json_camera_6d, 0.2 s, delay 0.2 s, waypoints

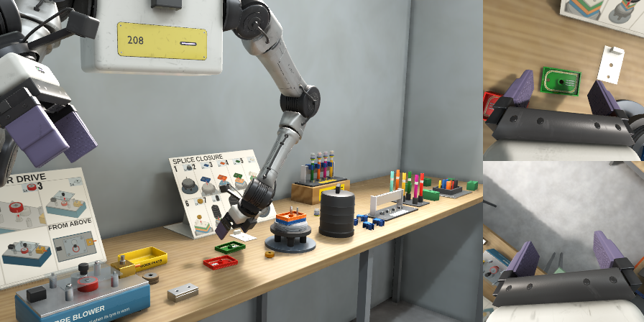R -200 -15 519, 56 83 6, 3 5 -100, 94. L -29 219 1464, -45 70 55, 71 -10 70, 94. Base. Camera 502, 1 -99 -15
{"right": {"position": [-0.200, -0.015, 0.519], "rotation": [0.829, -0.559, -0.001, 0.030, 0.046, -0.998], "gripper": 0.094}, "left": {"position": [-0.029, 0.219, 1.464], "rotation": [-0.543, -0.709, 0.450, 0.707, -0.096, 0.700], "gripper": 0.094}, "base": [0.000, 0.000, 0.000]}

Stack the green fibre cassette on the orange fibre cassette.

{"right": {"position": [-0.200, -0.015, 0.519], "rotation": [0.829, -0.559, -0.001, 0.030, 0.046, -0.998], "gripper": 0.094}, "left": {"position": [-0.028, 0.218, 1.464], "rotation": [-0.532, -0.710, 0.462, 0.720, -0.093, 0.687], "gripper": 0.094}, "base": [0.000, 0.000, 0.001]}
